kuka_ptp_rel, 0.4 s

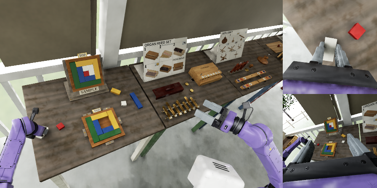R joints 142 80 88 127 104 56 11, 413 -152 469, 63 73 -26, 69 -68 -24, 94. L joints 114 100 62 96 69 80 -42, 453 568 30, 34 -8 -94, -25 -97 0, 32. Torso joints 676. Base. Camera 47 239 1003, 59 -19 -78, -2 -97 22

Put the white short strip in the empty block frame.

R: PTP_REL {A1 -0.08, A2 0.00, A3 -0.05, A4 -0.09, A5 0.05, A6 -0.04, A7 -0.12}
L: PTP_REL {A1 1.97, A2 -2.72, A3 3.13, A4 10.14, A5 -7.58, A6 5.90, A7 19.41}
L: GRIP(0.0)
